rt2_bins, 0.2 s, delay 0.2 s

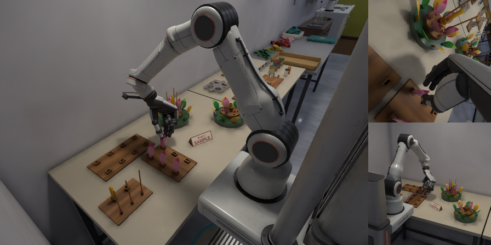R 539 -24 87, -41 27 -87, 8 -94 -32, 20, tips 21 46 176, 34 87 178, 9 88 178, -14 57 93, -31 55 84. Base. Camera -41 508 698, 53 -62 -57, -76 -65 -1

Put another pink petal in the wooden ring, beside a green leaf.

0 128 129 125 128 128 128 244 128 130 128 128 126 128 128 125 128 128 128 128 128 128 128 128 128 128
